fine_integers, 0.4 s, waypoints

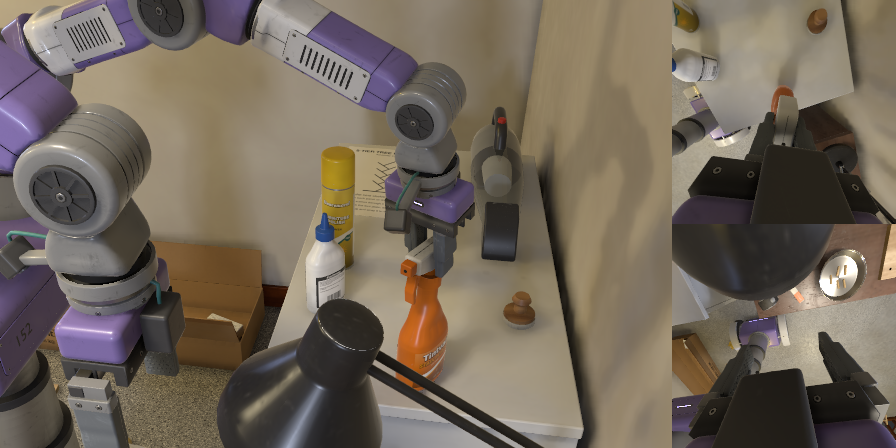R 382 -293 1133, 0 0 -100, 0 -100 0, 94. L 614 55 1063, 8 15 -98, 87 -50 -1, 28. Camera 609 -669 1572, -13 83 -54, 99 16 0
38247,-29335,113253,31415,1,-12,9400,61433,5532,106335,-26291,-15262,-2281,2844

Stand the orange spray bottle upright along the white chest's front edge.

38180,-29344,113274,31416,1,0,9400,61380,5494,107738,-26310,-15267,-2324,2248
